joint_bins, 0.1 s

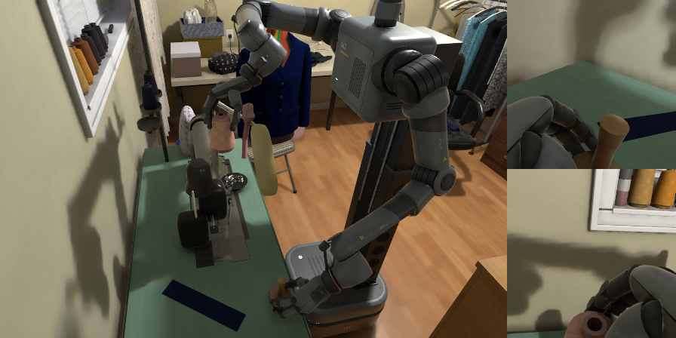R joints 95 36 -73 98 -125 78 -59, 548 132 1231, 21 46 -86, 91 -41 0, 44, tips 18 14 124, 26 74 125, 6 77 125, -15 69 121. L joints -25 13 11 96 54 -23 19, 432 402 816, 53 -51 -68, -70 -71 0, 53, tips 16 -9 124, 26 -79 124, 6 -79 125, -13 -42 57. Torso joints 807. Camera 622 885 1653, -17 -78 -60, -98 21 1

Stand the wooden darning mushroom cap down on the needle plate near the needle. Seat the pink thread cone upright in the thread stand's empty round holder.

122 134 135 124 127 128 118 79 128 128 128 128 128 128 128 128 128 128 128 128 129 130 118 130 121 128 134 103 128 128 128 128 128 128 128 128 128 128 128 128 127
